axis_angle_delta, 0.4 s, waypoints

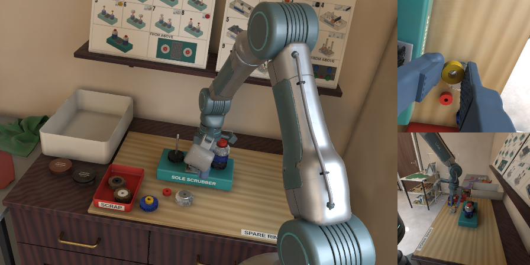R 505 186 120, -10 1 -100, -99 11 10, 24. Camera -409 270 855, 84 -5 -54, 1 -99 11

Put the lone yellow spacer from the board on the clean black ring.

position: 9.7 7.3 8.5; rotation: -0.11 0.98 -0.14 0.3; gripper: 0.0
